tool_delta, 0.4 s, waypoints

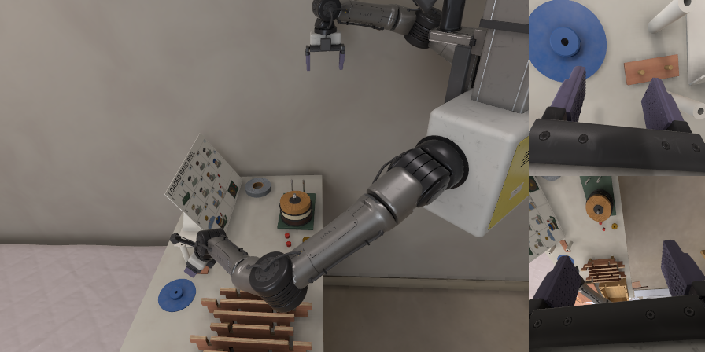R 150 413 1151, -5 100 -4, 99 5 -10, 94. L -331 890 773, -50 83 27, 42 -3 90, 66. Base. Camera 987, -7 59 81, 99 12 0

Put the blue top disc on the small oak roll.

R500500500 L525423546512500490500 B500500500
